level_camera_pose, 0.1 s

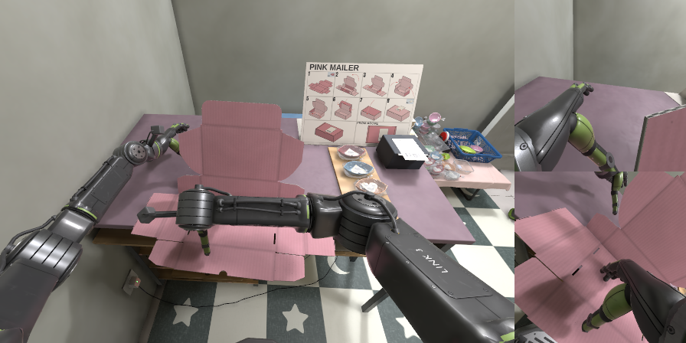R -126 540 315, 1 99 -13, -7 13 99, 93, tips 15 -10 124, 22 104 125, 4 92 128, -13 105 121, -28 103 103. L -225 495 624, 68 66 33, 28 20 -94, 96, tips 15 36 106, 21 -130 107, 4 -130 108, -13 -131 104, -31 -125 83. Base. Head 3 46. Camera 1368, 0 71 71, 100 0 0
R468635329501599487493513599093t500500500i500500500m500500500r500500500l500500500 L444624406568566533528520406096t500500500i500500500m500500500r500500500l500500500 B500500500 E500500

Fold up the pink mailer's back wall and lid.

R468632329501599487493513599096m500510498 L435622407550578538529526408096t500500501l500499500
